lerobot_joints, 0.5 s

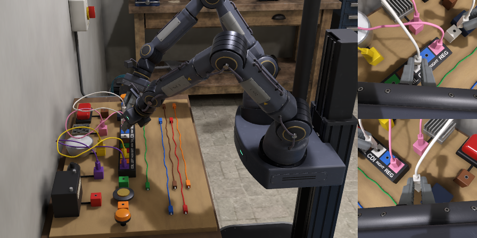R joints -9 34 -17 99 47 27 -91, 581 -151 91, 46 45 -77, 70 -71 1, 12. L joints -10 42 9 96 -14 13 -23, 580 -4 91, 45 -45 -77, -71 -70 0, 12. Torso joints 505. Camera 539 1444 913, -9 -87 -48, -100 10 0
{"right_j1.pos": -8.6, "right_j2.pos": 34.4, "right_j3.pos": -16.5, "right_j4.pos": 99.0, "right_j5.pos": 46.8, "right_j6.pos": 27.4, "right_j7.pos": -91.2, "right_grip.pos": 11, "left_j1.pos": -9.6, "left_j2.pos": 42.2, "left_j3.pos": 8.6, "left_j4.pos": 96.4, "left_j5.pos": -14.2, "left_j6.pos": 13.5, "left_j7.pos": -22.7, "left_grip.pos": 11, "t1.pos": 504.7}

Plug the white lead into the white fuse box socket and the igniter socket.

{"right_j1.pos": -6.5, "right_j2.pos": 36.1, "right_j3.pos": -14.3, "right_j4.pos": 99.2, "right_j5.pos": 48.5, "right_j6.pos": 25.5, "right_j7.pos": -93.8, "right_grip.pos": 0, "left_j1.pos": -9.0, "left_j2.pos": 43.7, "left_j3.pos": 8.4, "left_j4.pos": 96.7, "left_j5.pos": -14.5, "left_j6.pos": 11.6, "left_j7.pos": -23.1, "left_grip.pos": 0, "t1.pos": 504.7}
